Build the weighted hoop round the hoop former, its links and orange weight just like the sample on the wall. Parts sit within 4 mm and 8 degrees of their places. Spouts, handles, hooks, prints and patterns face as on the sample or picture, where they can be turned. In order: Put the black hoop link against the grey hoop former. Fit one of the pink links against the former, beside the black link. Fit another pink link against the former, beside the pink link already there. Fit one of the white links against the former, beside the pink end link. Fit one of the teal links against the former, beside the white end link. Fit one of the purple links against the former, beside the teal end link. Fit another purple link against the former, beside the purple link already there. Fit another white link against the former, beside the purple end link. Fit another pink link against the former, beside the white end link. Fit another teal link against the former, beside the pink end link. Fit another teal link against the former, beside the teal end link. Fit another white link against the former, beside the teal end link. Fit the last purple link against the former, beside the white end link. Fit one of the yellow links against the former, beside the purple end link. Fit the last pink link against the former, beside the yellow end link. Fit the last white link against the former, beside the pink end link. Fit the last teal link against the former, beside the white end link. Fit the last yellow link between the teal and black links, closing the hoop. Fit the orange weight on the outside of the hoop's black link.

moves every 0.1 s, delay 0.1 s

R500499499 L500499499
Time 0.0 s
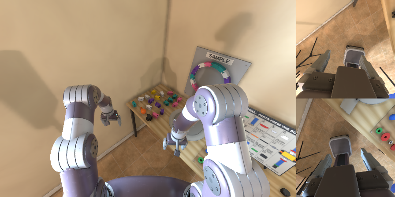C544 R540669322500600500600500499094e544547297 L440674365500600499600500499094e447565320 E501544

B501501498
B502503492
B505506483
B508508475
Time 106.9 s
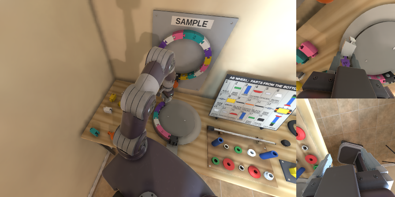C554 R617666219500600500474500403094e596542221 L534673374500600500553500415031e513562337 E540554

hold
L498499499
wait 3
L498501499500501499500
L498503498500502499500
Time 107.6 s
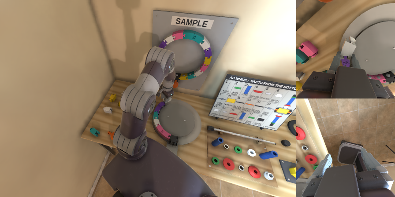C554 R617666219500600500474500403094e596542221 L533673374500600500553500415031e513562337 E540554

L498504499
L499504499
L499503499
L499503499
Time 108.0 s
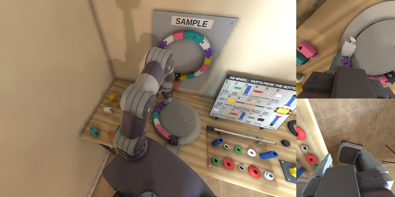C554 R617666219500600500474500403094e596542221 L533675374500600500552499414031e513563337 E540554

hold
hold
L499501499
L499503499
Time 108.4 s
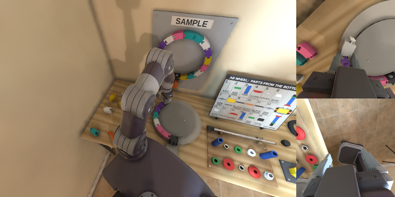C554 R617666219500600500474500403094e596542221 L533676374500600500552500414031e513563338 E540554

L499510498
L499515498
L499513498
hold
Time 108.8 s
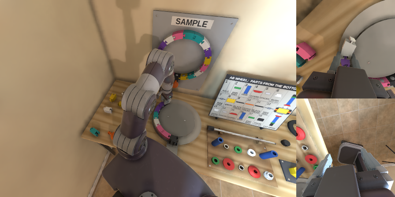C554 R617666219500600500474500403094e596542221 L533679374500600500552500414031e514565339 E540554

L499506499
hold
L499499500500500500500
hold
hold
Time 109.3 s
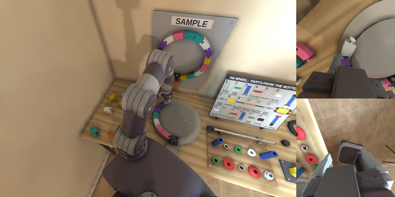C554 R617666219500600500474500403094e596542221 L533679374500600500552500414031e514565339 E540554

hold
L500499500500500500516
hold
hold
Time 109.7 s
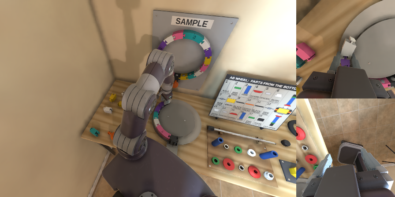C554 R617666219500600500474500403094e596542221 L533679374500600500552500414047e514566339 E540554

hold
hold
L499489499
L499477498
L505482489
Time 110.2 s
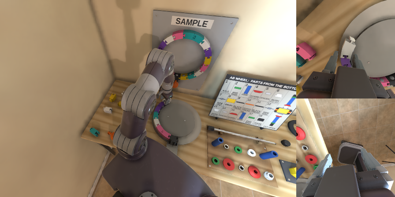C554 R617666219500600500474500403094e596542221 L533675374500600500552500414047e513562337 E540554

L512496480
L511507483
L505512492
L501514498
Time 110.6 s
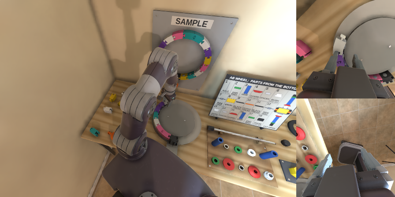C554 R617666219500600500474500403094e596542221 L537676368500600500552500414047e516562334 E540554

L499515500
L498516500
L498516500
L498513500
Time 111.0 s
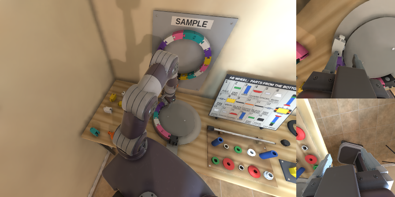C554 R617666220500600501474501403094e596542222 L537680369500600501552501414047e517565336 E540554

L498510499
L498508499
hold
L498502500
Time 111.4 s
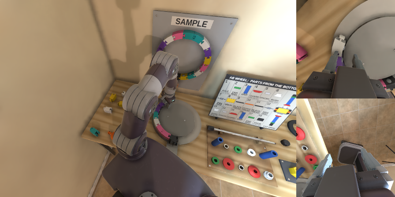C554 R617666220500600501474501403094e596542222 L537681369500600502552502414047e518566337 E540554

L498495500
L492489503499497499500
L484486506499492500500
L474487513499485500500
